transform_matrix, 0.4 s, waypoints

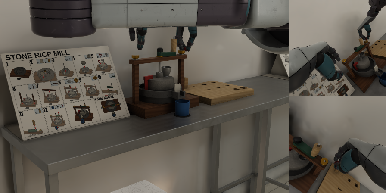R 764 -177 244, 5 3 -100, 99 13 6, 6, tips 22 45 153, 34 70 155, 9 71 154. L 634 190 305, 35 -24 -91, -84 36 -42, 40, tips 22 -28 153, 34 -89 155, 9 -88 154. Base. Camera -373 957 419, 76 -60 -25, -62 -78 0
right matrix: -0.136 0.989 0.054 0.764 0.990 0.135 0.028 -0.177 0.021 0.057 -0.998 0.244; gripper: 0.006; thumb: 0.022 0.045 0.153; index: 0.034 0.070 0.155; middle: 0.009 0.071 0.154
left matrix: -0.422 -0.838 0.347 0.634 -0.903 0.355 -0.242 0.190 0.079 -0.415 -0.906 0.305; gripper: 0.040; thumb: 0.022 -0.028 0.153; index: 0.034 -0.089 0.155; middle: 0.009 -0.088 0.154
base: 0.000 0.000 0.000

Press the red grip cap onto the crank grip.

right matrix: -0.325 0.945 0.044 0.745 0.945 0.323 0.056 -0.109 0.039 0.060 -0.997 0.318; gripper: 0.000; thumb: 0.024 0.069 0.144; index: 0.031 0.058 0.150; middle: 0.008 0.060 0.149
left matrix: -0.422 -0.838 0.346 0.634 -0.903 0.355 -0.242 0.190 0.080 -0.415 -0.906 0.305
